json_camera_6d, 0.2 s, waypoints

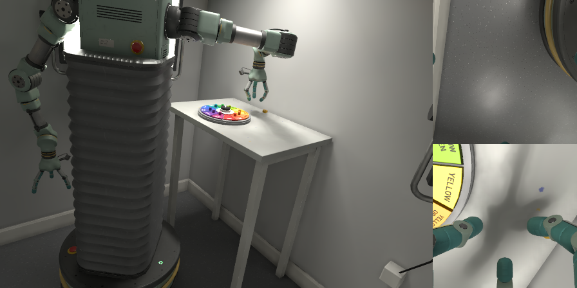R 197 -237 1522, -6 90 42, 86 -16 48, 51, tips 0 -34 146, 29 17 146, -29 17 146. L -794 194 1440, -13 91 39, 99 14 0, 142, tips 0 82 147, 71 -41 147, -71 -41 147. Base. Camera 1288, 13 -91 -38
{"right": {"position": [0.197, -0.237, 1.522], "rotation": [-0.499, -0.396, 0.771, 0.865, -0.164, 0.475], "gripper": 0.051, "thumb": [0.000, -0.034, 0.146], "index": [0.029, 0.017, 0.146], "middle": [-0.029, 0.017, 0.146]}, "left": {"position": [-0.794, 0.194, 1.440], "rotation": [0.052, -0.382, 0.923, 0.990, 0.138, 0.001], "gripper": 0.142, "thumb": [0.000, 0.082, 0.147], "index": [0.071, -0.041, 0.147], "middle": [-0.071, -0.041, 0.147]}, "base": [0.000, 0.000, 0.000]}

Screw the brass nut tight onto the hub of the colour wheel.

{"right": {"position": [0.242, -0.239, 1.555], "rotation": [-0.619, -0.376, 0.689, 0.783, -0.228, 0.579], "gripper": 0.051, "thumb": [0.000, -0.033, 0.146], "index": [0.029, 0.017, 0.146], "middle": [-0.029, 0.017, 0.146]}, "left": {"position": [-0.794, 0.194, 1.440], "rotation": [0.052, -0.381, 0.923, 0.990, 0.138, 0.001], "gripper": 0.142, "thumb": [0.000, 0.082, 0.147], "index": [0.071, -0.041, 0.147], "middle": [-0.071, -0.041, 0.147]}, "base": [0.000, 0.000, 0.000]}
